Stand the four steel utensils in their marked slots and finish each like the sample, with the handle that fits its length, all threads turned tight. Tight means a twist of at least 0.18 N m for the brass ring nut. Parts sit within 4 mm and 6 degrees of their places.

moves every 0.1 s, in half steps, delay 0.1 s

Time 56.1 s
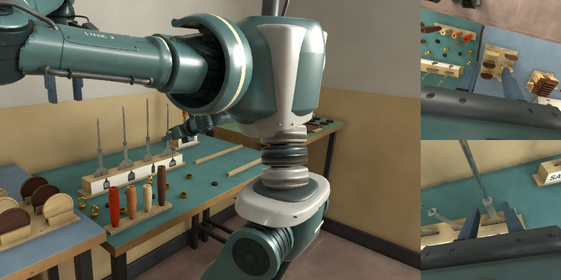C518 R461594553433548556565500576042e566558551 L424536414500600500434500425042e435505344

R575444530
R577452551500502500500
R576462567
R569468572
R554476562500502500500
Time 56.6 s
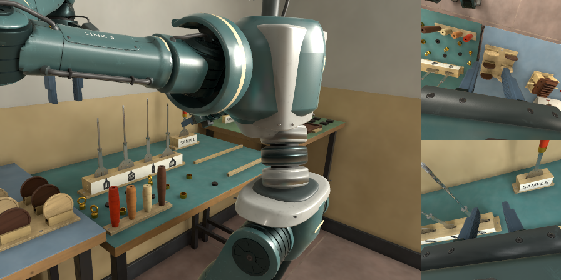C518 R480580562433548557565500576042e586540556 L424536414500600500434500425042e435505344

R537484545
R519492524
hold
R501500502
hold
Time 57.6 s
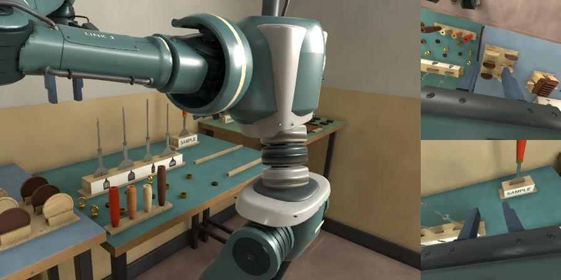C518 R489576573434548557566500575042e596529555 L424536415500600500434500425042e435505345

B499480493
B499474490
B499470489
B499468488
B499467487
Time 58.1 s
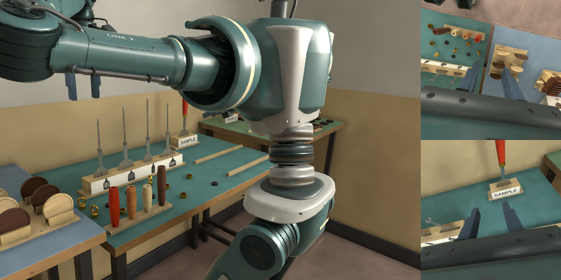C518 R500576583436548559568500573042e607529562 L431536427500600500432500427042e440505357

B498467487
B498470489
B499474491
B500480492
B500486494
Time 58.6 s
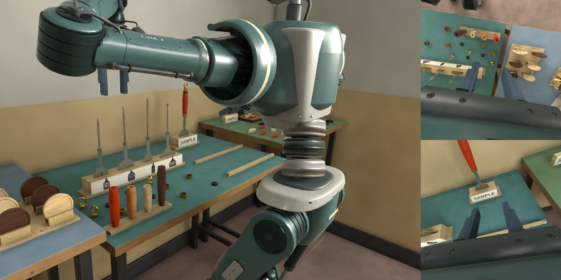C518 R518576598438548562571500570042e623529572 L442536445500600500429500430042e447505374

B500493497
hold
hold
hold
hold
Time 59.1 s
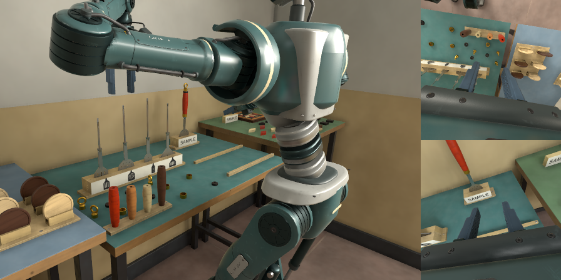C518 R522576601439548563572500570042e627529574 L444536449500600500428500431042e449505378

L503502503500502500500
L512518517497516497500
L522536534490534493500
L532554553485550491500
L540566565483560492500
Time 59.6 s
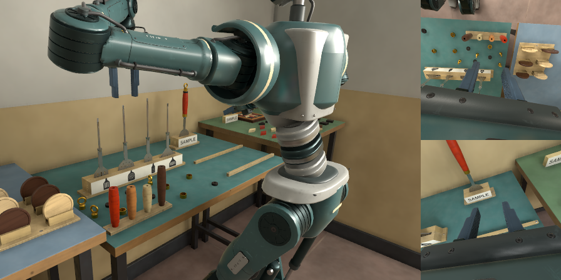C518 R522576601439548563572500570042e627529574 L447540453503600496420500440042e446504382

L542570569482566493500
L542570569480566494500e462496622
L542570571479566498500e471502631
L541568572480566500500e483512639
L539568573481568502500e496516640
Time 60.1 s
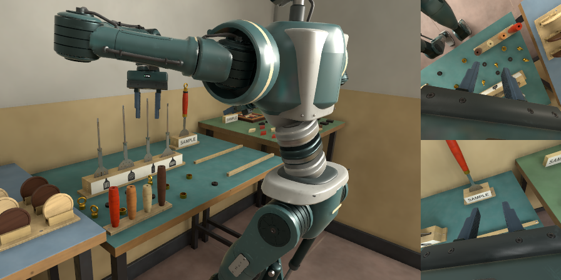C518 R522576601439548563572500570042e627529574 L457559471500597476400499497042e435503413

L537568573483568505500e512518639
L538566575482566508500
L539564577483566510500
L537564578484566514500
L535566579487566515500
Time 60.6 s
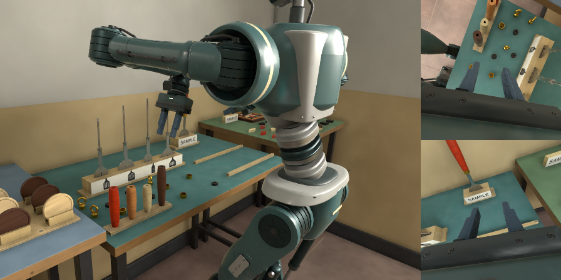C518 R522576601439548563572500570042e627529574 L468577492476591465418501557042e439509451

L536568580489568516500
L534568581490568517500
L534570581494566520500e579530583
L533574579496566519500e580530572
L528582573498568521500e572540553
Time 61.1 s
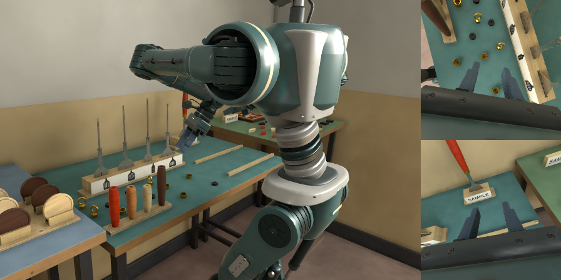C518 R522576601439548563572500570042e627529574 L477596514444581480467501595042e458518479

L524584564500564520500e554564528
L517572543502550514500e531568506
L507556521503532507500e512556492
L501532506503516503500e500530491
hold
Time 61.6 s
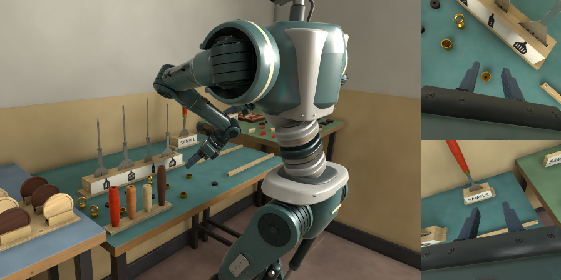C518 R522576601439548563572500570042e627529574 L483616528431571512517501599042e470533486

L499502498500500500500
hold
L499502498
L498518496e498522490
L499534494e498544481
L499538494e499550478
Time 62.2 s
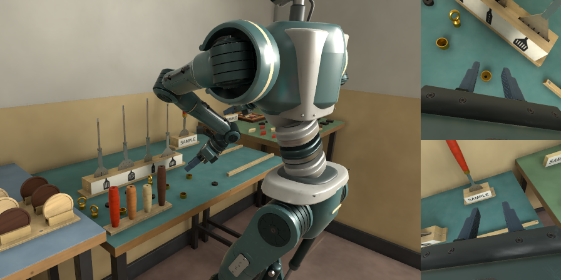C518 R522576601439548563572500570042e627529574 L482619527431571513519500598042e470536485

L498534496e503544481
L499522498e504526489
Le503510497
hold
hold
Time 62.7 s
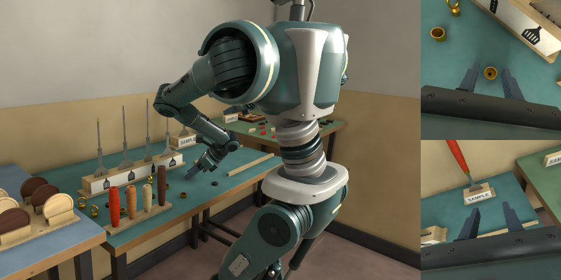C518 R522576601439548563572500570042e627529574 L482626526430571513519500598042e471545481

L500500500500500500460
L500500500500500500460
L500500500500500500460
hold
hold
hold
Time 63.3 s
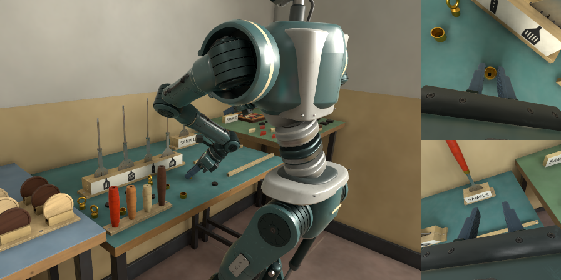C518 R522576601439548563572500570042e627529574 L482626526430571513519500598022e471545481

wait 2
L499476503
L497450503502502499500
L492428512504504498500
L485412520505506496500
L481406526506506495500
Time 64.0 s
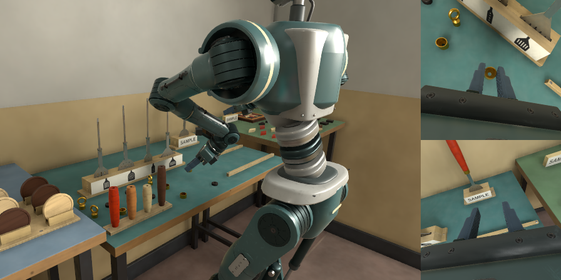C518 R522576601439548563572500570042e627529574 L481617528431571516521499598022e467539481

L478406529506506495500
L477408532505508498500
L474408536505508498500e474434490
L474410536506506495500e477436488
L474410536506506495500
